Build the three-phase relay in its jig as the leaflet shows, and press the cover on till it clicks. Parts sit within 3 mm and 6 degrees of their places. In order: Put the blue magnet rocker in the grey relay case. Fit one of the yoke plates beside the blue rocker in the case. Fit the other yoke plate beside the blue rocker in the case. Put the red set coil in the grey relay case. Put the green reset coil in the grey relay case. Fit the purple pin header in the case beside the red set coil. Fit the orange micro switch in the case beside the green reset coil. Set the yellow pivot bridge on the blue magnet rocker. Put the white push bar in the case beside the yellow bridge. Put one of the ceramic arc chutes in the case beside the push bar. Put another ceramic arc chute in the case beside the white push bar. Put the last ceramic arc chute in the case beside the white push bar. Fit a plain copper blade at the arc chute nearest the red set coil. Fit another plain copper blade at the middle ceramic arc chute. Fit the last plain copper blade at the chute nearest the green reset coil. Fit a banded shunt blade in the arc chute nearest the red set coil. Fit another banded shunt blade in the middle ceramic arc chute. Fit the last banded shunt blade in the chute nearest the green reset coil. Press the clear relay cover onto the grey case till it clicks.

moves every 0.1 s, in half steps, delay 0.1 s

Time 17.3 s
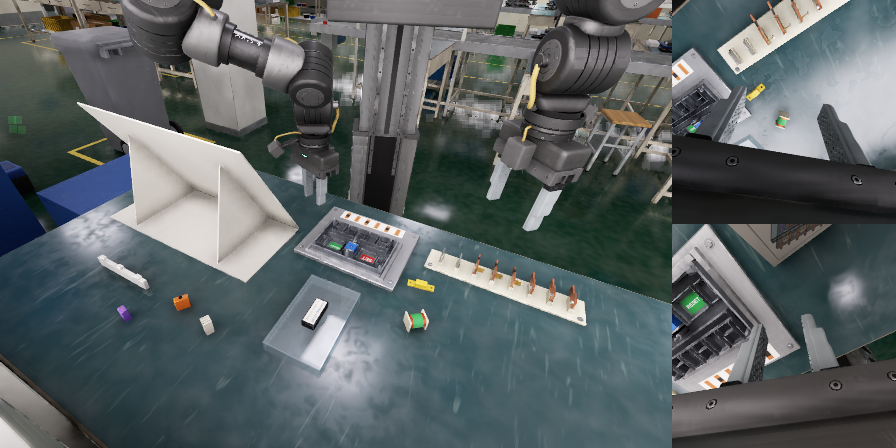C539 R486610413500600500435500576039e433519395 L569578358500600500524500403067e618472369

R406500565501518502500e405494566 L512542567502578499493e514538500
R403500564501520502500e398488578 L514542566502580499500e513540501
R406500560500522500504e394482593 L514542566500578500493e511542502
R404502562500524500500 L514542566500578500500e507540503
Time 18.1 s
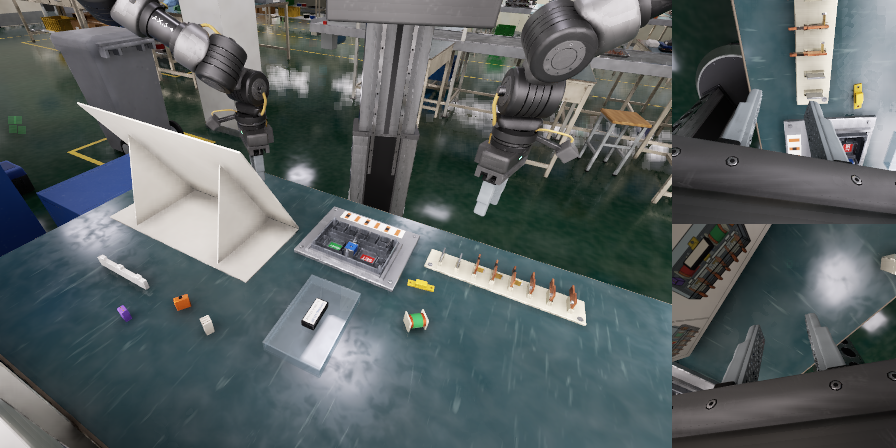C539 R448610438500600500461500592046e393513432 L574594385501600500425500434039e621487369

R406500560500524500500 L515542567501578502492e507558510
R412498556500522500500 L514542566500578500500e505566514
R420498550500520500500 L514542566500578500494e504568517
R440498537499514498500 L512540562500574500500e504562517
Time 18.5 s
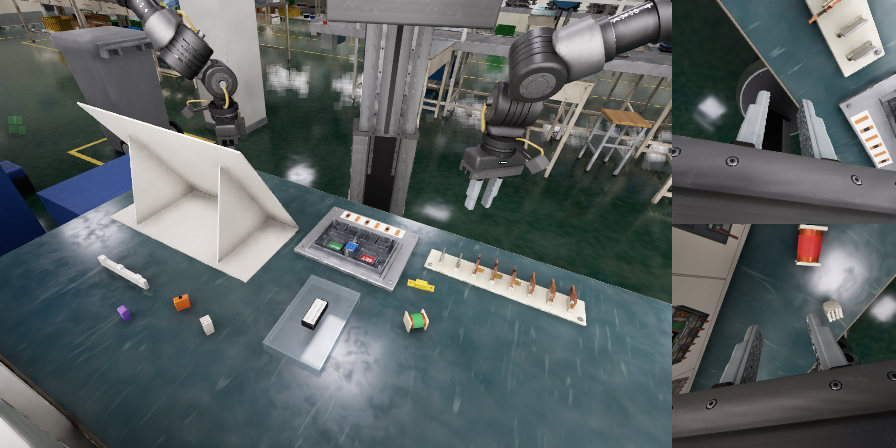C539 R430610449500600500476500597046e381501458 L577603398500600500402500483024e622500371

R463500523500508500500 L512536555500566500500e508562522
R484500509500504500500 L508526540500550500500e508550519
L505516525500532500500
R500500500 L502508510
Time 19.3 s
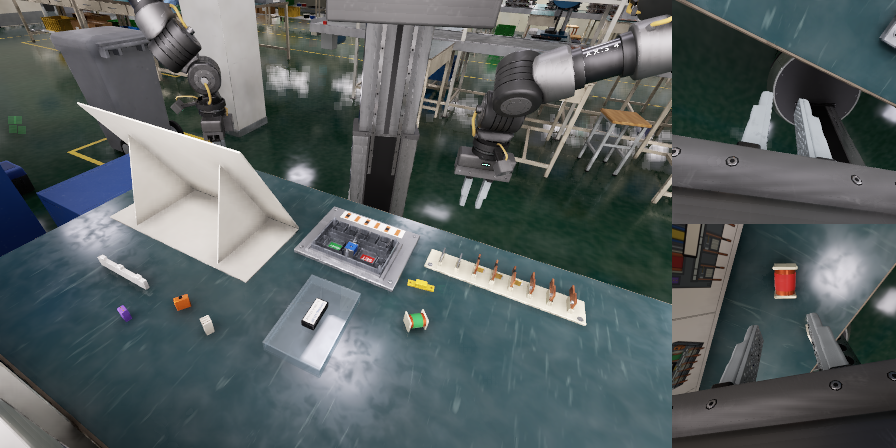C539 R423610454500600500481500598046e379494468 L579610409500600500404500527024e624513376

B504500495
B515500481
B531499463
R498502497 L495502494 B543498448
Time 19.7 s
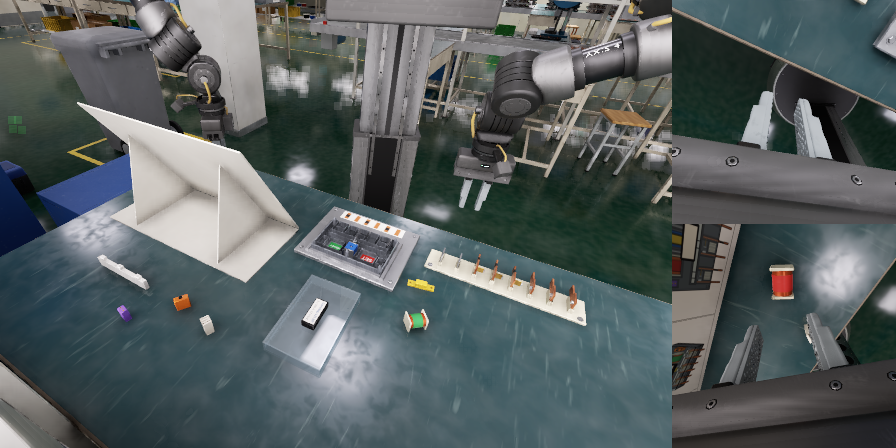C539 R422609455500600500486500599046e378494470 L575609402500600499405500532024e618513366

B548498442
B544498447
B534499459
B518499478
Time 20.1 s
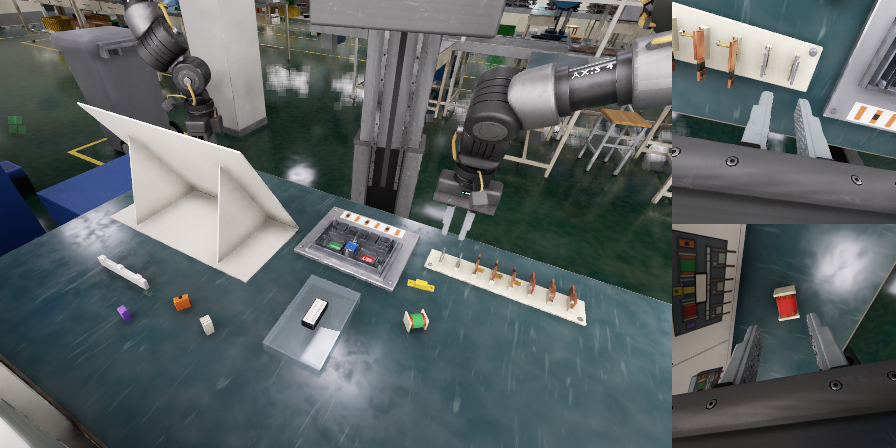C539 R415610453500600501500499600046e376494476 L560610379500600500411500545024e600513342

hold
R506496505
L506498503
hold
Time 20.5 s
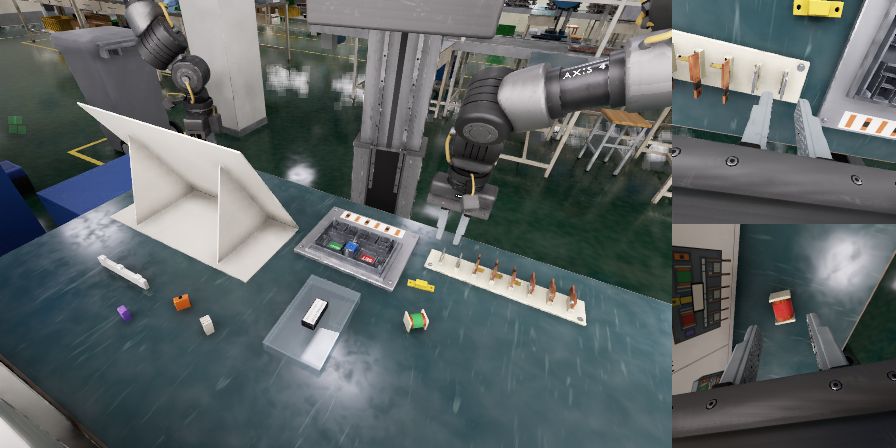C539 R415610455500600500502500600046e375494477 L558610378500600500412500547024e594513336

hold
hold
hold
hold
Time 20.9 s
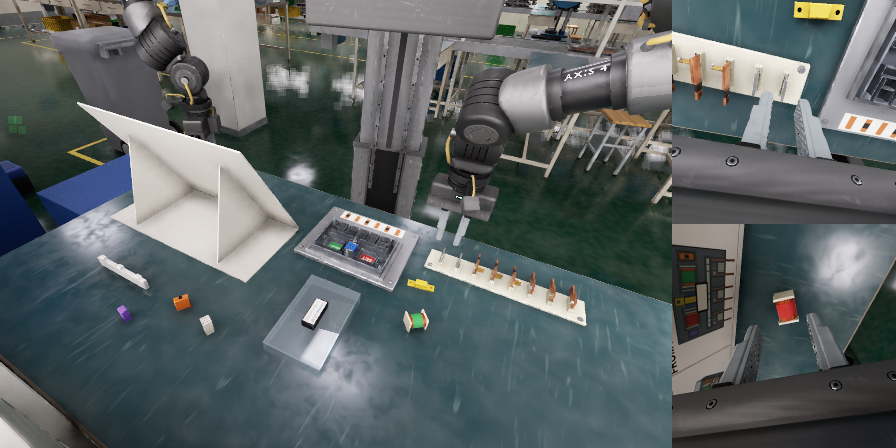C539 R415610454500600500502500600046e375494477 L558610377500600500412500547024e595513336

hold
hold
L499512499
L499524499
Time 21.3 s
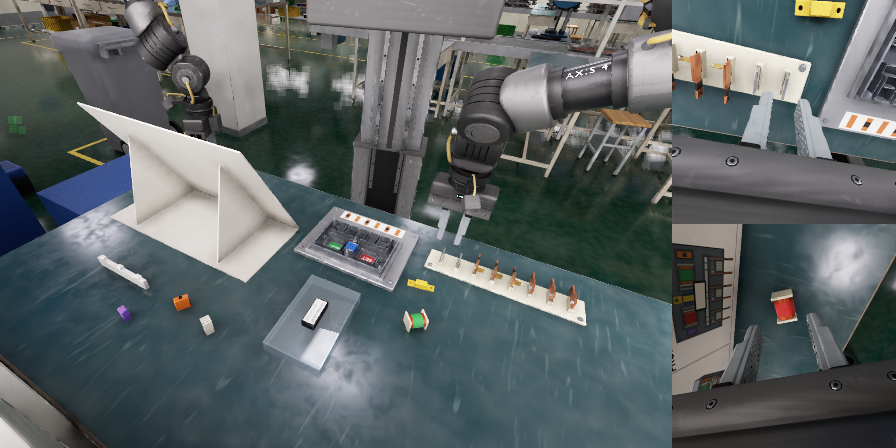C539 R415610454500600500502500600046e375494477 L558610378500600500412500547024e595513336

L500538500
L501544501
L500540500
L500528500
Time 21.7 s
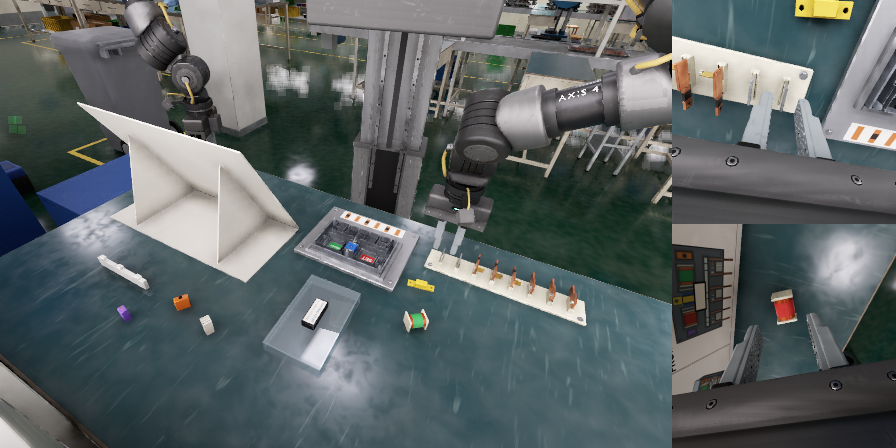C539 R415610454500600500502500600046e375494477 L558618378500600500412500547024e596520338

hold
L500504500
L500500500
L500500500500498500476
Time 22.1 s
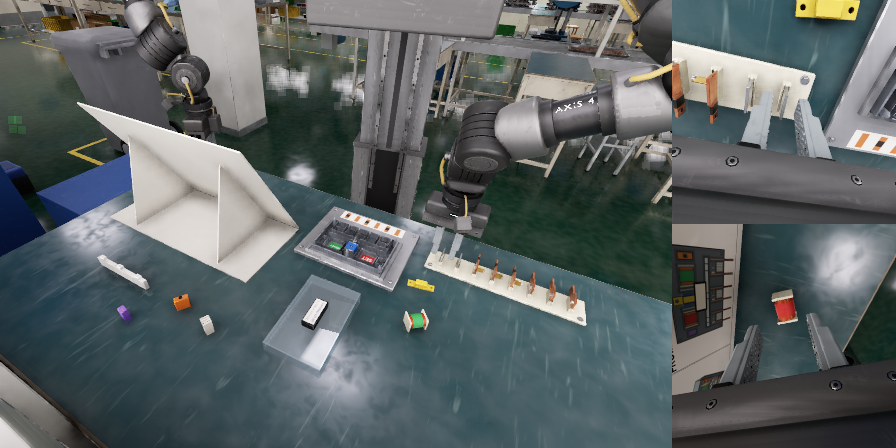C539 R415610454500600500502500600046e375494477 L558620377500600500412500547024e597521339

hold
L500502500
hold
hold
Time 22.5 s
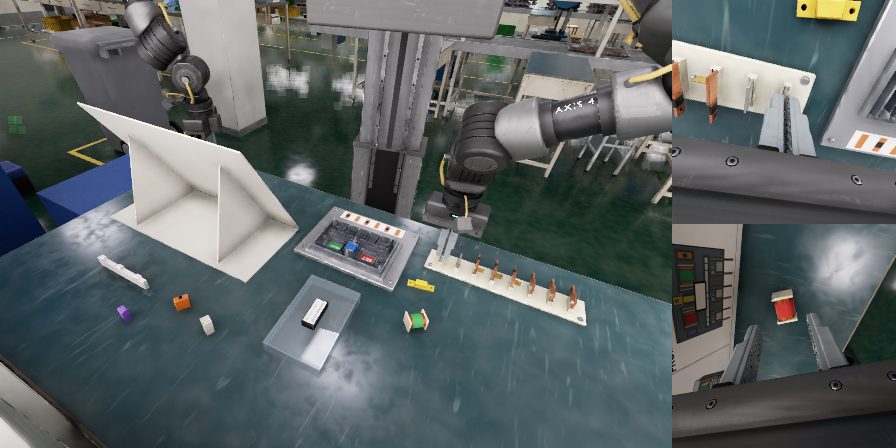C539 R415610454500600500502500600046e375494477 L558620377500600500411500546003e597521339

hold
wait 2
L500488500
L500474500
L500450500
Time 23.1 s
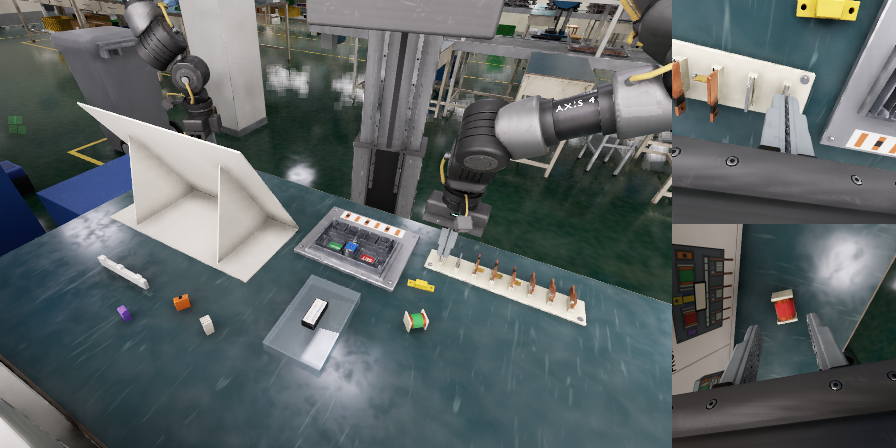C539 R415610454500600500502500600046e375494477 L558618377500600500411500546002e597519338

L493436502
L462434500e441450481
L425448501e405458487
L395470500501502499500e387470498
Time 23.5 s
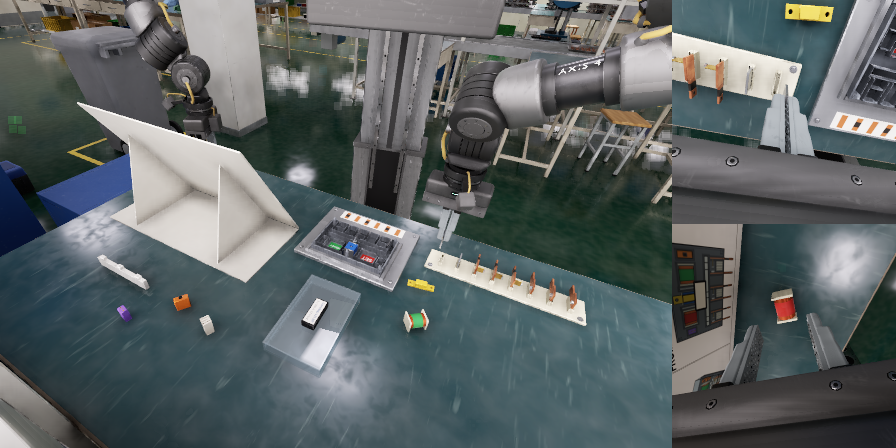C539 R415610454500600500502500600046e375494477 L551606378500600500411500546002e587511335

L384488501
L380498502
L383502502
L394510502
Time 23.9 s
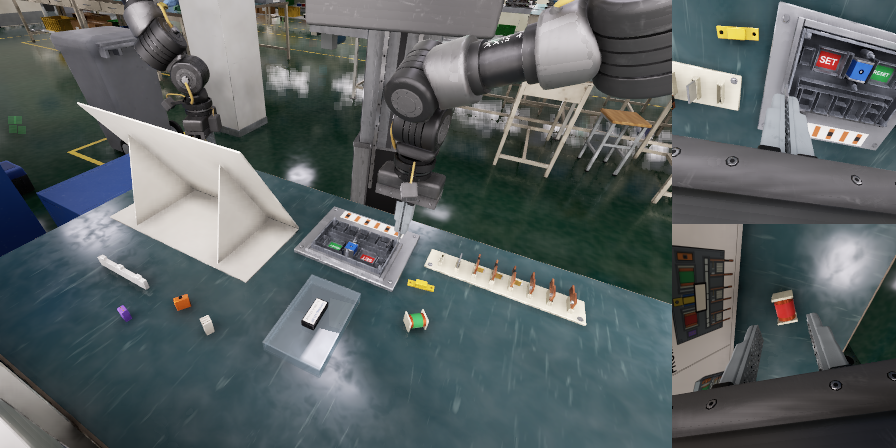C539 R415610454500600500502500600046e375494477 L530605378501600501412501547002e570509337

L407518503
L435524502
L465524500
L490516499
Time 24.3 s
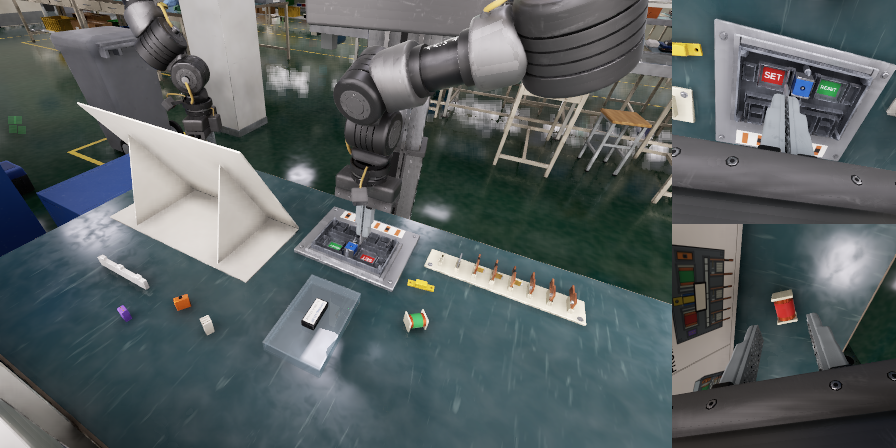C539 R415610454500600500502500600046e375494477 L513609378501600501411500547002e555512343

hold
hold
hold
L500500500
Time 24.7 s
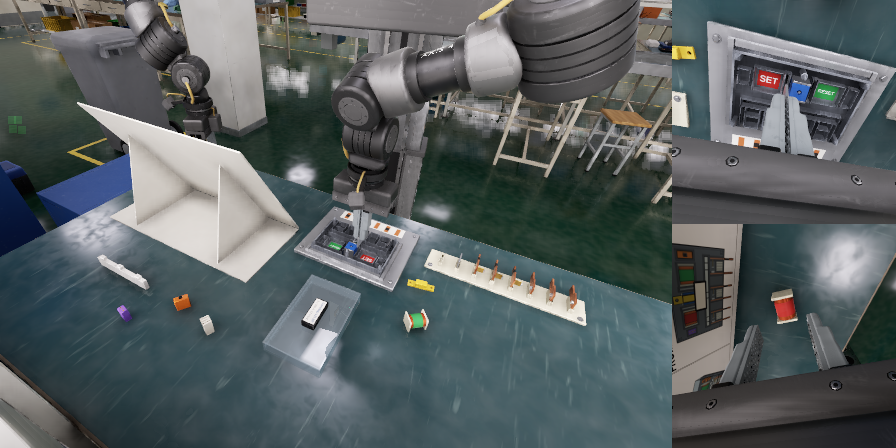C539 R415610454500600500502500600046e375494477 L513610378500600501412500547002e555513344

L499506499
L497514500
L499520501499500501500
L499526501
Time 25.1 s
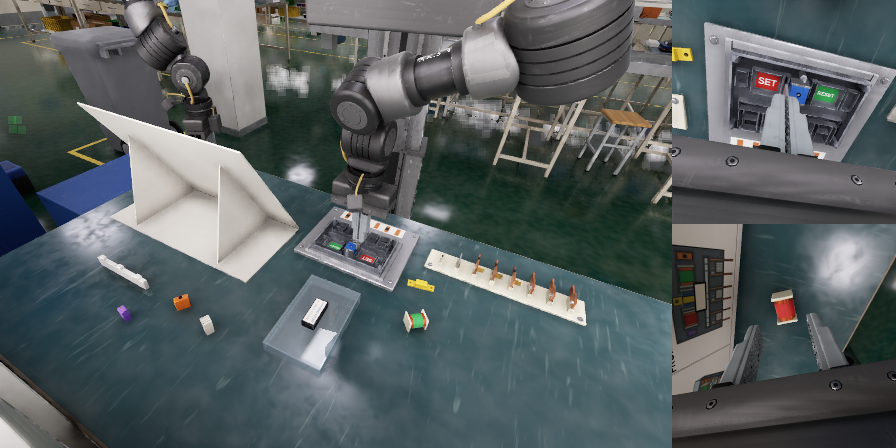C539 R415610454500600500502500600046e375494477 L513612378500600500412500547002e555515344

L500526500
L500522500
L501512499
L500506500
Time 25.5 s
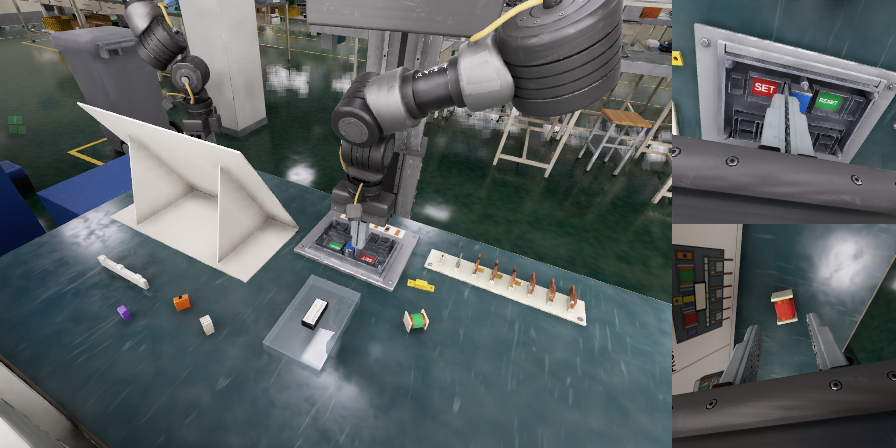C539 R415610454500600500502500600046e375494477 L513616378500600500412500547002e555518346

hold
hold
hold
L501508501
L501514501
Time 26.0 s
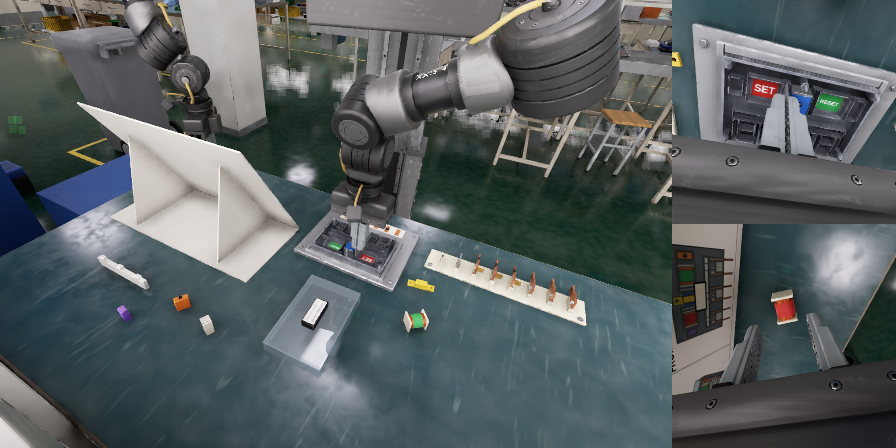C539 R415610454500600500502500600046e375494477 L513617378500600500412500547002e555518346

L500512500
L501504499500500500511
hold
hold
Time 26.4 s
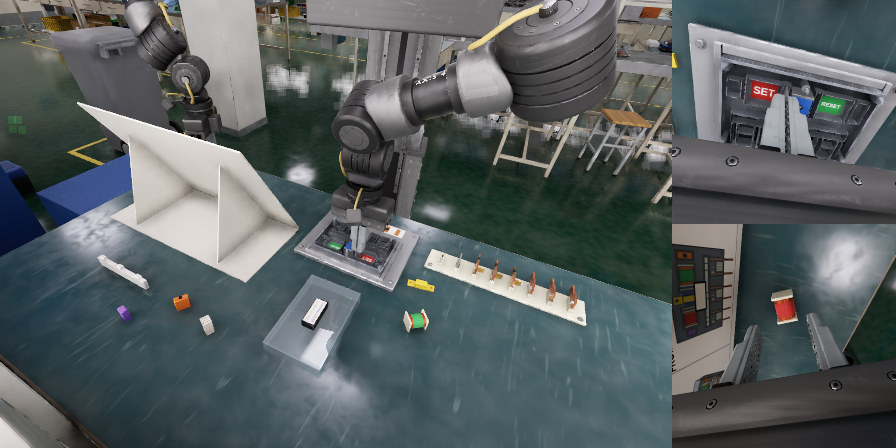C539 R415610454500600500502500600046e375494477 L513618378500600500411500547002e555519346

hold
L497500500
L497490500
L500476500
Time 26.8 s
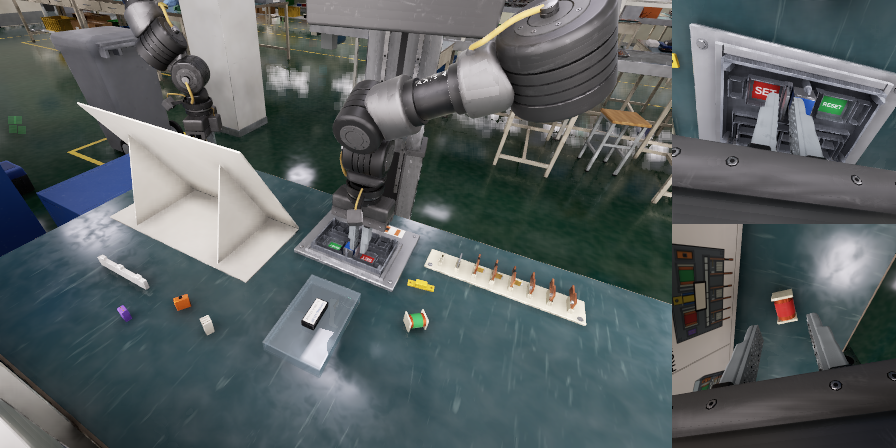C539 R415610454500600500502500600046e375494477 L513618378500600500412500547013e555519346

L518462498e508470483
L539458496500500500503
L575468493
L603484490501500499505
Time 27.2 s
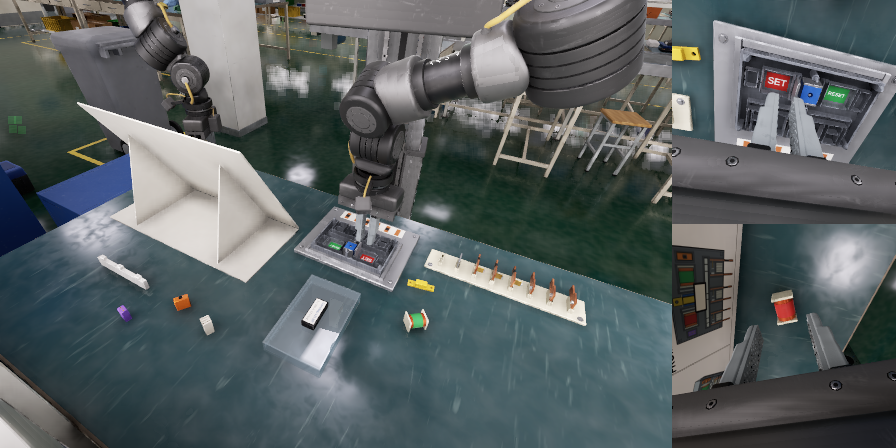C539 R415610454500600500502500600046e375494477 L520611378500600500412500547016e560513341

L621496488
L623500489
L624502490500500500500e614494478
L619502491500498500503
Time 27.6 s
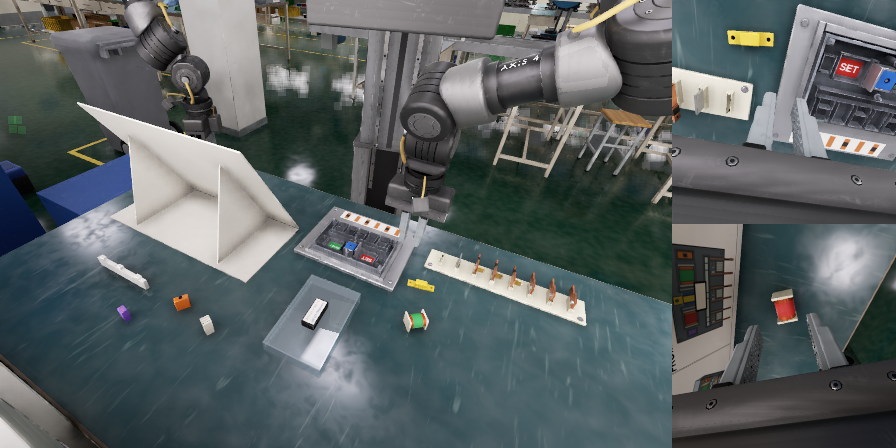C539 R415610454500600500502500600046e375494477 L541610375500600500412500547018e576513337

L611506489
L600514493
L571522495e594518514
L539524496e564528519
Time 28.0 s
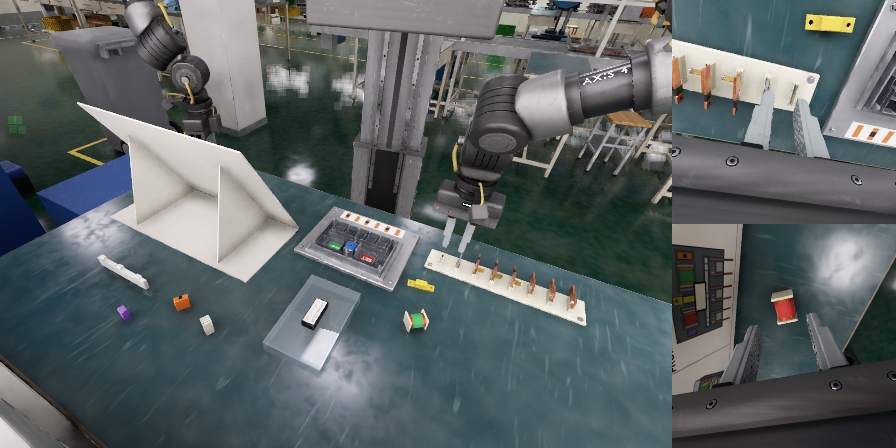C539 R415610454500600500502500600046e375494477 L562612374500600500411500546021e599512336

L514518497e536524514
hold
hold
hold
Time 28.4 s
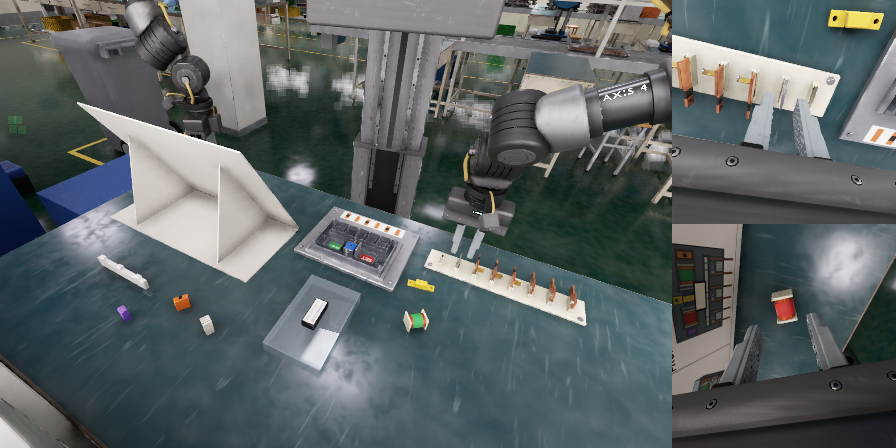C539 R415610454500600500502500600046e375494477 L565615373500600500411500546021e608517338

hold
L503510500
L504522501
L503528500
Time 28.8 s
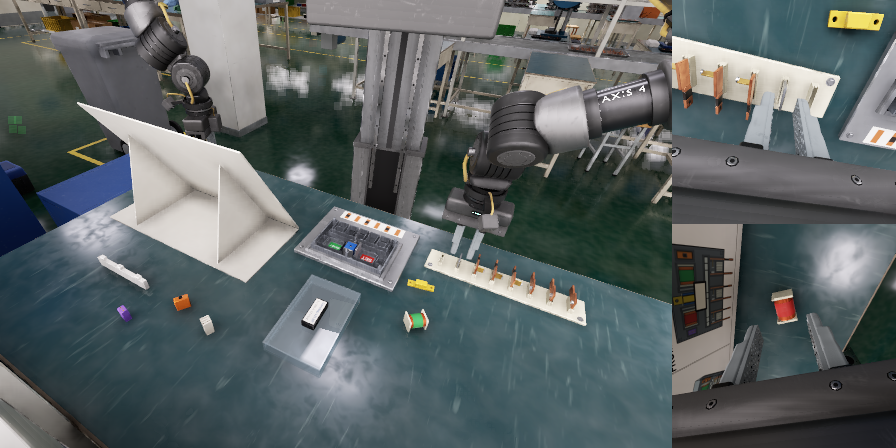C539 R415610454500600500502500600046e375494477 L565617373500600500411500546021e609518339

L501524501
L500514500
hold
hold
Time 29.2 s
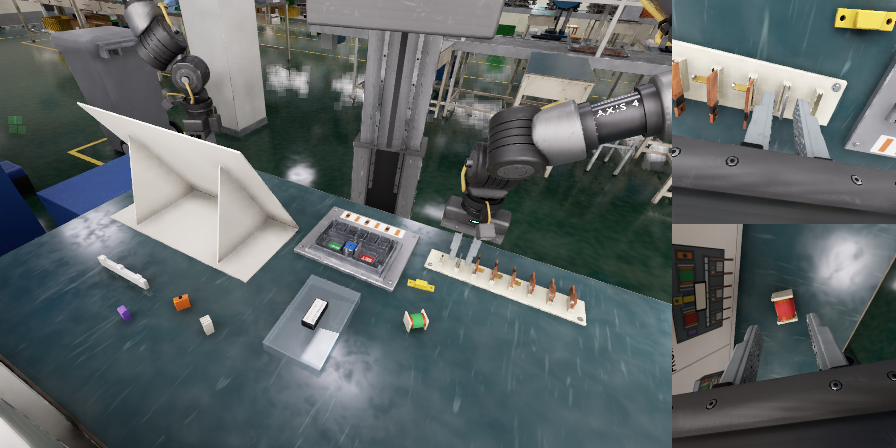C539 R415610454500600500502500600046e375494477 L566620373500600500411500546021e609520340

L500500500500502500479
hold
L500500500500500500500
hold
hold
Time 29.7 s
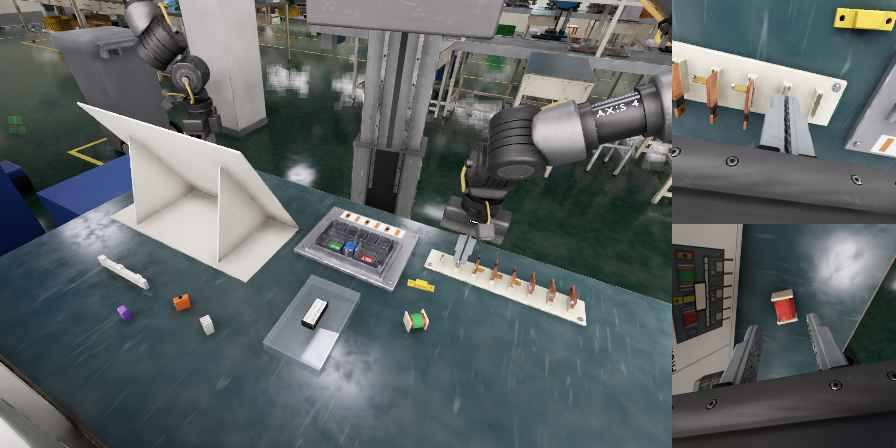C539 R415610454500600500502500600046e375494477 L566620373500600500411500546002e609520340

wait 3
L500490500
L500478500
L500458500
L494444500
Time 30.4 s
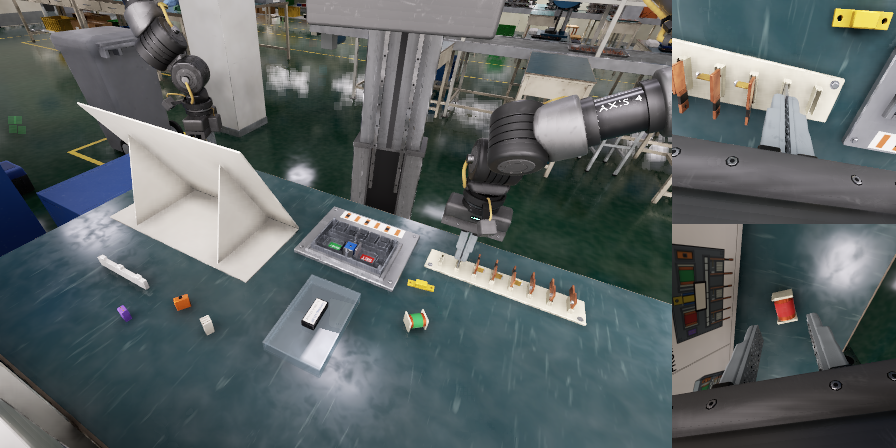C539 R415610454500600500502500600046e375494477 L566617373500600500411500546002e609519340

L470438505
L442442509
L414462513e385476482
L399482515e377488494
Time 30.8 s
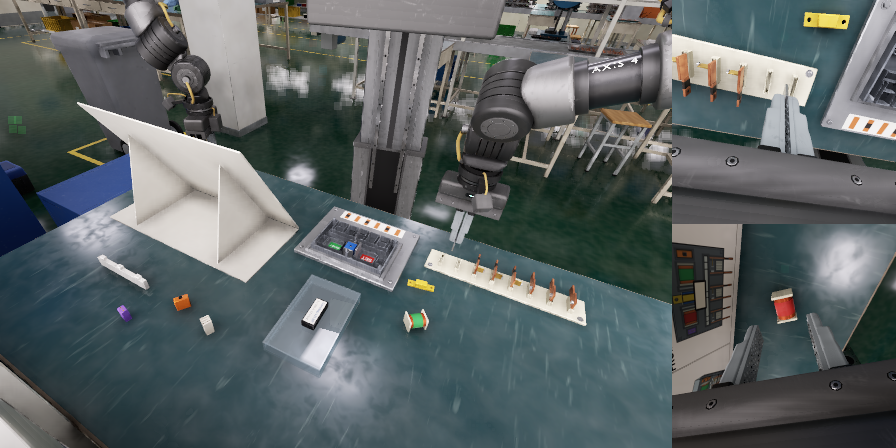C539 R415610454500600500502500600046e375494477 L556605375500600500411500546002e595511335

L392496516e377498505
L390498515
L392500516
L392500516
